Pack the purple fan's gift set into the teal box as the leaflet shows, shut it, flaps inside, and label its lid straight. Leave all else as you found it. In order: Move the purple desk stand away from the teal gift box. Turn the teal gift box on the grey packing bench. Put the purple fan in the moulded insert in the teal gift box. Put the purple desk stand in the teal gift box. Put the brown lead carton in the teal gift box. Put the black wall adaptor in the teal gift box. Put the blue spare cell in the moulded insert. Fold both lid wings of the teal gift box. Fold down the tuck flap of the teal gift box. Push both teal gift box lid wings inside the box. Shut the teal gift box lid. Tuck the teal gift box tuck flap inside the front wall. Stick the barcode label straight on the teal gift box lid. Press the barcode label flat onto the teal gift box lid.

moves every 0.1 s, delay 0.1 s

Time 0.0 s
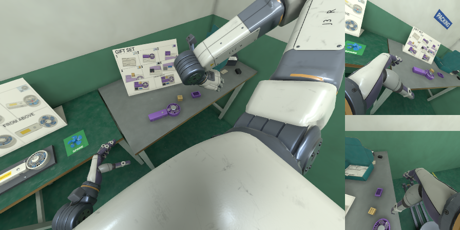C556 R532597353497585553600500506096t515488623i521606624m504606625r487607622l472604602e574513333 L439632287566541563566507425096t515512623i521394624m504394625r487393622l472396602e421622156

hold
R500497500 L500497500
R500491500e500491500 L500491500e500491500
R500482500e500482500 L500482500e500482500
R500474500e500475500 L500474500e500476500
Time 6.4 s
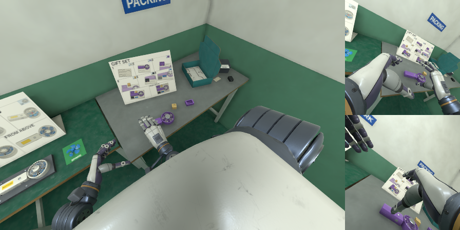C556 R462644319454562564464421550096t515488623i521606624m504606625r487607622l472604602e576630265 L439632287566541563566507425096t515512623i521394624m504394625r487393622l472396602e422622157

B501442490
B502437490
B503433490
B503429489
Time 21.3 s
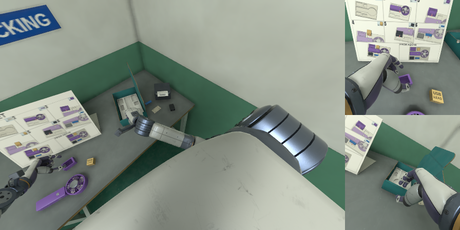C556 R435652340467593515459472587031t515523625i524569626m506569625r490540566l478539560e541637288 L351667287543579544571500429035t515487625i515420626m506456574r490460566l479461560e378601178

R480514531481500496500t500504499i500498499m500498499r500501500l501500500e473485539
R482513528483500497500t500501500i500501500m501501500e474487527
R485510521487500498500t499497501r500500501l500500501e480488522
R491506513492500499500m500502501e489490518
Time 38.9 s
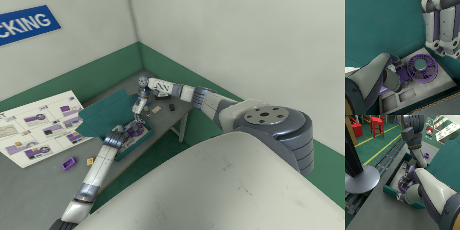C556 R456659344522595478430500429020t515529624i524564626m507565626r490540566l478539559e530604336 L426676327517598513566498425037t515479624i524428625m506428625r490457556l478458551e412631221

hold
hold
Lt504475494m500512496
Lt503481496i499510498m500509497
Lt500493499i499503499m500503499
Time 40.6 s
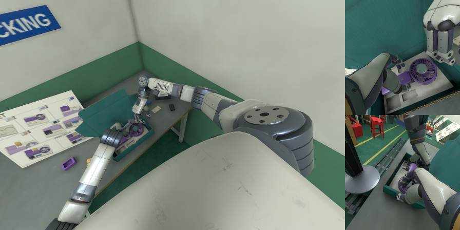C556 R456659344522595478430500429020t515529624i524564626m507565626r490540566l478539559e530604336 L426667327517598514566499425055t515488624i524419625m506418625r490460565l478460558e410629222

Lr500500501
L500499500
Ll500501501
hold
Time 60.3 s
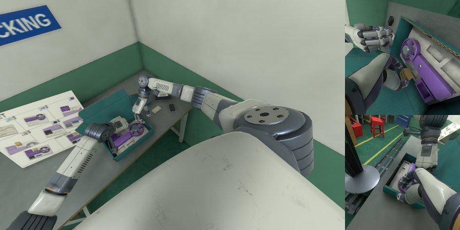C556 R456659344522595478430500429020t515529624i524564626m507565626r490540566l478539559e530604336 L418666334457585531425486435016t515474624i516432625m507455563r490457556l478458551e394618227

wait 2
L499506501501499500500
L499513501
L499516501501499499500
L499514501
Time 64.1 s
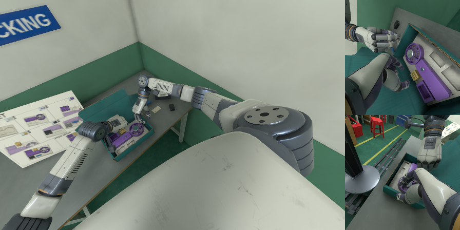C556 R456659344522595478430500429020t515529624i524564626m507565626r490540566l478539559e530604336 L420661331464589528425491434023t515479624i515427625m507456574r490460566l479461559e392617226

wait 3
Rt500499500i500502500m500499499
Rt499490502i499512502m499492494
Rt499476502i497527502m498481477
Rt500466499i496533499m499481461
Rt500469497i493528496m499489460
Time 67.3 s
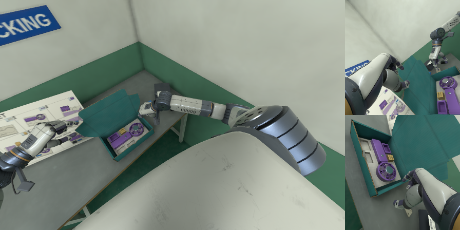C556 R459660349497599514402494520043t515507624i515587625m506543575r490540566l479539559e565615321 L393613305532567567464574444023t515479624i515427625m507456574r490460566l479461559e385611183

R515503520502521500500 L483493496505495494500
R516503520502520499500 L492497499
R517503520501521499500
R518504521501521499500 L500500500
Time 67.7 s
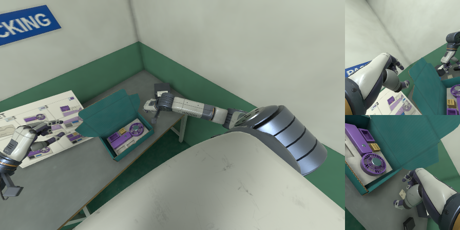C556 R465661357501599517412493546043t515507624i515587625m506543575r490540566l479539559e566618316 L386609304534558574476582447023t515479624i515427625m507456574r490460566l479461559e387613181

R520504522501521498500
R521505522501521497500
R521505522501521497500
R523506522500521497500
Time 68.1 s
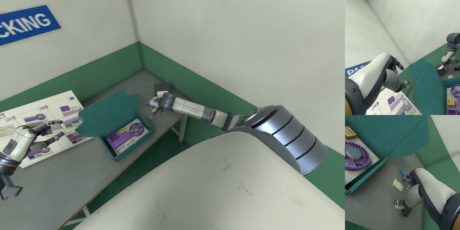C556 R473662365508598516428494569043t515507624i515587625m506543575r490540566l479539559e565621312 L386609304534558574476582447023t515479624i515427625m507456574r490460566l479461559e387613181

R524506523500521497500
R525506523500521497500
R525506523500520496500
R525506523499520496500e492500504
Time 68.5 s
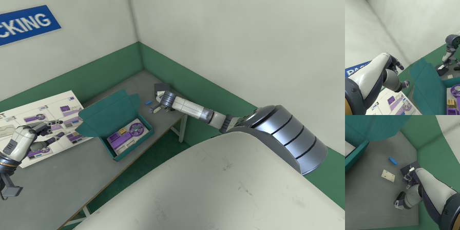C556 R483665373515598512451497587043t515507624i515587625m506543575r490540566l479539559e563623310 L386609304534558574476581447023t515479624i515427625m507456574r490460566l479461559e387613181

R523506521499518496500
R519505517499514497500
R512503510500509498500
R505501505
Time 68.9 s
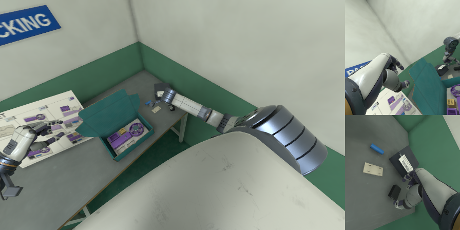C556 R492667381522597506473500596043t515507624i515587625m506543575r490540566l479539559e560624311 L386609304534558574476581447023t515479624i515427625m507456574r490460566l479461559e387613181

L500500500
hold
hold
hold
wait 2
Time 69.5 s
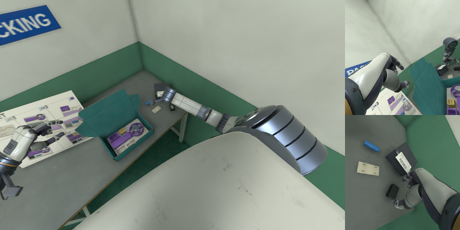C556 R494667382523597506476500597043t515507624i515587625m506543575r490540566l479539559e559624312 L386609304534558574476581447023t515479624i515427625m507456574r490460566l479461559e387613181

R502508500
R503517500
R503522500
R502519501
R503516501500500500500
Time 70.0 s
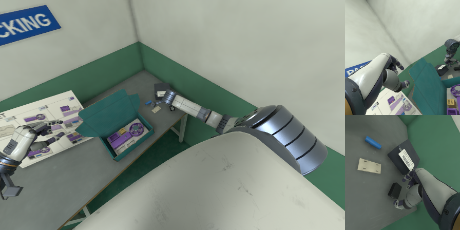C556 R494673382523597505476500597043t515507624i515587625m506543575r490540566l479539559e559625310 L386609304534558574476581447023t515479624i515427625m507456574r490460566l479461559e387613181

R503515501
R502509500
R501504500
hold
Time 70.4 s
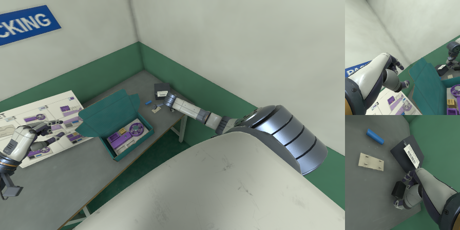C556 R495678382524597505476500597043t515507624i515587625m506543575r490540566l479539559e559625309 L386609304534558574476581447023t515479624i515427625m507456574r490460566l479461559e387613181

hold
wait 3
Rt500511500i500488500
hold
Rt500511500i500489500
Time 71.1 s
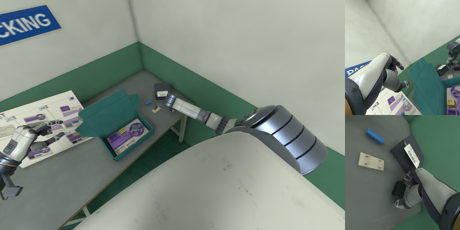C556 R495678382523597505476500597035t515512625i515581626m506543575r490540566l479539559e559625309 L386609304534558574476581447023t515479624i515427625m507456574r490460566l479461559e387613181

Rt500497500i500499500
Rt500501500i500496500m500500499r500500499
Rt501506499i501492499m500500497r500500497l500500498
Rt501511499i501488498
Rm500500497r500500497l501500497
R499492499t500512498i501487498m500500497r500500497
R498478498500499500500t500513498i501488498m500500497r500500497l501500498
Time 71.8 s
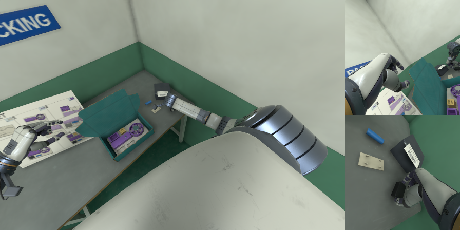C556 R495678382523597505476500597029t515515624i515575625m506543572r490540564l479539557e559625309 L386609304534558574476581447023t515479624i515427625m507456574r490460566l479461559e387613181

R493467493500496500500m500500497r500500497l500500498
R486465484500490501500m500500497r500500497l500500498
R477471474499485502500
R473481468499482502500t501512499m500500497r500501497l500501498e506497502
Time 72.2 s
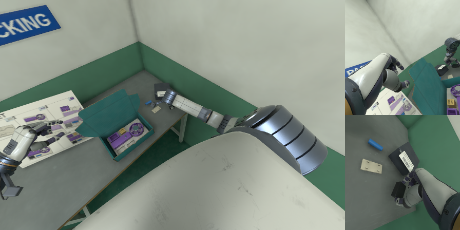C556 R493668380522597507470500596029t515515624i515575625m506543568r490540560l479540554e561624310 L386609304534558574476581447023t515479624i515427625m507456574r490460566l479461559e387613181

R470488467499480502500e504498502
R470491467500479502500m501500497l500501498e503498501
R470491467500479502500
R471491467499479502500m500501498r499501499l500501499
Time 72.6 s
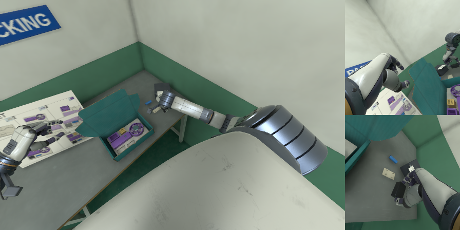C556 R481661368518598512447499585029t515515624i515575625m506543564r490541557l479541552e563623311 L386609304534558574476581447023t515479624i515427625m507456574r490460566l479461559e387613181

R472492468499480502500
R473492469499480503500
R473492469499480503500m500501500r500502499
R473491470499479502500
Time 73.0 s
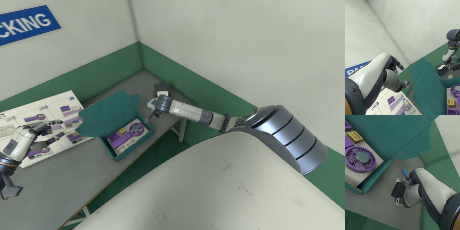C556 R470658355511598515426498567030t515515625i515575625m506544563r490541556l478542551e562623311 L386609304534558574476581447023t515479624i515427625m507456574r490460566l479461559e387613181

R472491470499479502500
R473492470499479503500
R473492469499479503500
R473492469499479502500
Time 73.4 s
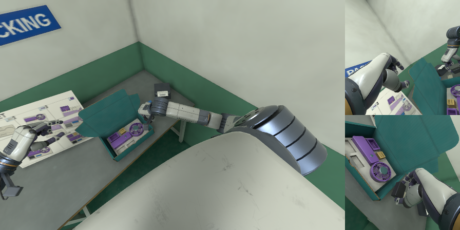C556 R458655344504599517410496543030t515515625i515575625m506545563r490543556l478542551e559623313 L386609304534558574476581447023t515479624i515427625m507456574r490460566l479461559e387613181

R473491470499480502500
R473492470499480503500
R473492470499479503500
R472492469499479502500
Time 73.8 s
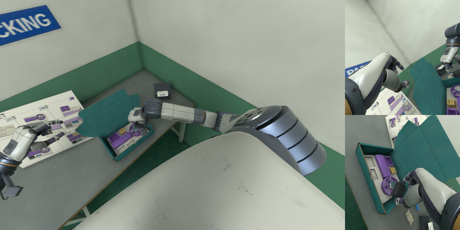C556 R447652332496599516402494517030t515515625i515575625m506545563r490543556l478542551e553622316 L386609304534558574476581447023t515479624i515427625m507456574r490460566l479461559e387613181

R472492469500480502500
R471492468499480502500
R473493470499479503500
R473494471499479503500
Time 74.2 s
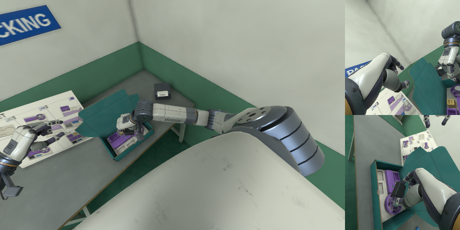C556 R436649319490598514401491489030t515515625i515575625m506545563r490543556l478542551e544622319 L386609304534558574476581447023t515479624i515427625m507456574r490460566l479461559e387613181

R476498473499479502500
R478501476499480502500
R482506481499480502500
R487513487499479502500
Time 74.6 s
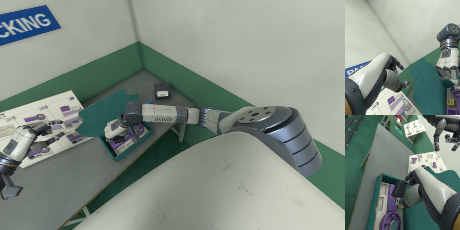C556 R427648310484598510407489465030t515515625i515575625m506545563r490543556l478542551e534620322 L386609304534558574476581447023t515479624i515427625m507456574r490460566l479461559e387613181

R493523493499480502500
R497534497499483502500
R499538499500488502500
R500536500500493501500
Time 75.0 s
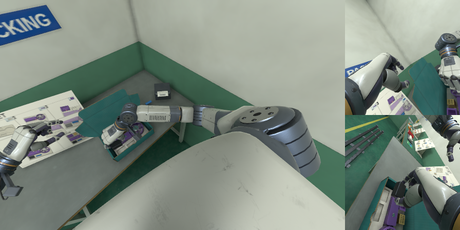C556 R422656305479598503422485439030t515515625i515575625m506545563r490543556l478542551e530619323 L386609304534558574476581447023t515479624i515427625m507456574r490460566l479461559e387613181

R500525500
hold
R500503500
hold
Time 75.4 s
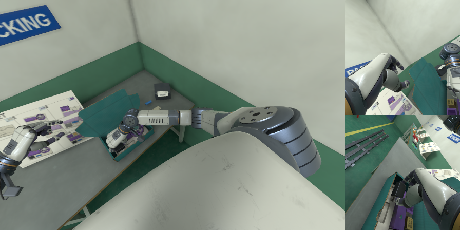C556 R421666305478598502426485435030t515515625i515575625m506545563r490543556l478542551e529620321 L386609304534558574476581447023t515479624i515427625m507456574r490460566l479461559e387613181

R501500500
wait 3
R499507500500501498500
R498514500500502497500
R498517499500502496500
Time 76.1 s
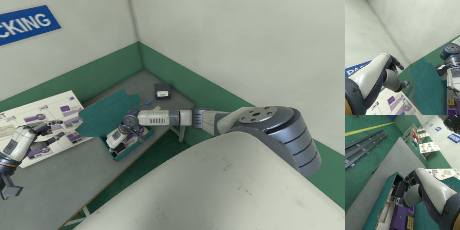C556 R422667305479598502425485435030t515515625i515575625m506545563r490543556l478542551e529620321 L386609304534558574476581447023t515479624i515427625m507456574r490460566l479461559e387613181

R499513499
R500509500
R500507500
R500504502
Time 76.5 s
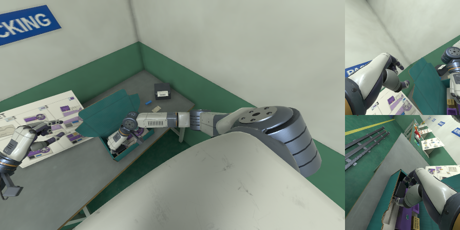C556 R421672305483598502424488436030t515515625i515575625m506545563r490543556l478542551e527621319 L386609304534558574476581447023t515479624i515427625m507456574r490460566l479461559e387613181

R499502502
R499502502502501500500
R500502500505501501500
R502502498506501502500
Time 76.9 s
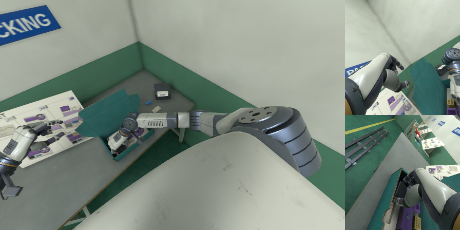C556 R421674305482598503424488437030t515515625i515575625m506545563r490543556l478542551e527622319 L386609304534558574476581447023t515479624i515427625m507456574r490460566l479461559e387613181

R502502498506501502500
R501502499504501502500
R500501499502500501500
R500500500
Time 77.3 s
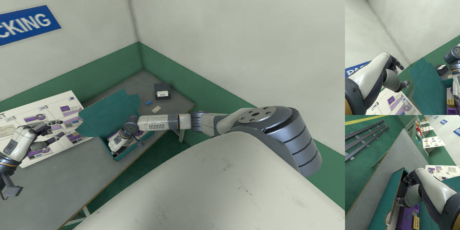C556 R421675305480597510423491437030t515515625i515575625m506545563r490543556l478542551e528622318 L386609304534558574476581447023t515479624i515427625m507456574r490460566l479461559e387613181

hold
hold
Rt500506499i501494499
Rt499500500i500499500
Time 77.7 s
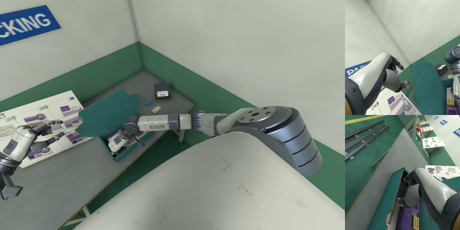C556 R421675305480597511423491436030t515515625i515575625m506545563r490543556l478542551e529622318 L386609304534558574476581447023t515479624i515427625m507456574r490460566l479461559e387613181

Rt500498500i500502500
Rt500496500i500504500
Rt501496500i500506500m500499503r500499502l500499501
Rt500498500i500505500m500499506r500497503l501497503
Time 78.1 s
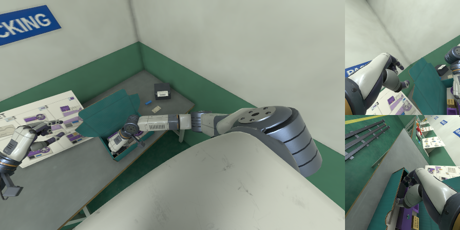C556 R421675305480597511423491436033t515513625i515577625m506545563r490543556l478542551e529622318 L386609304534558574476581447023t515479624i515427625m507456574r490460566l479461559e387613181

Rr500498506l501498505
Rt500501500m500500506r500499504l500499503
R500492500m500500505l500500502
R500477500m500499505r500500502l500500502
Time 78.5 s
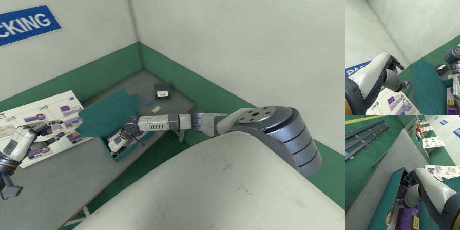C556 R421675305480597511423491436037t515510625i515581625m506544569r490540561l478539555e529622318 L386609304534558574476581447023t515479624i515427625m507456574r490460566l479461559e387613181

R500466500
R500466500r500500502
R500475500r500500502l501500502
Rr500500502
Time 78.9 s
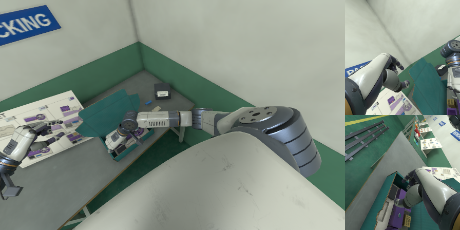C556 R421664305480597511423491437036t515511625i515582625m506543574r490540563l478539557e529620321 L386609304534558574476581447023t515479624i515427625m507456574r490460566l479461559e387613181

R500497500r500500502
Rl500500501
Rr500500501
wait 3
Re499504495
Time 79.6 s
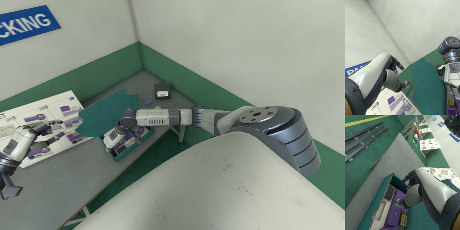C556 R421661305480597511423491436036t515511625i515582625m506543574r490540566l479539559e529619322 L386609304534558574476581447023t515479624i515427625m507456574r490460566l479461559e387613181

Re499512484
R500500499e498519474
R500500499e497521469
Re495520467
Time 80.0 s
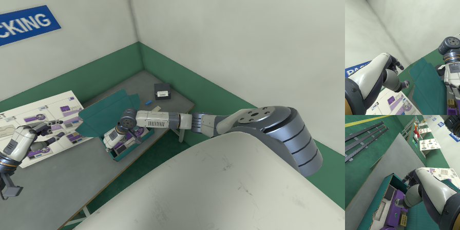C556 R421661305480597510423491436036t515511625i515582625m506543574r490540566l479539559e528623317 L386609304534558574476581447023t515479624i515427625m507456574r490460566l479461559e387613181

Re493518467
Re494513475
hold
hold
